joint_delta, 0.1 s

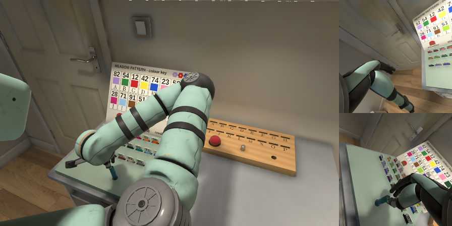R joints 108 58 -93 140 85 -103 148, 426 -102 101, 1 0 -100, 100 -7 1, 11, tips 13 28 104, 20 51 106, 5 51 105. L joints 149 70 -95 121 -114 103 -123, 446 124 344, 0 0 -100, -98 -19 0, 81, tips 13 10 103, 18 -89 104, 3 -90 105. Torso joints 162. Base. Camera -72 -242 639, 80 -12 -59, -18 -98 -5

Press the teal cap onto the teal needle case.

R501500501497507503494492t500504500i500494500m500495500
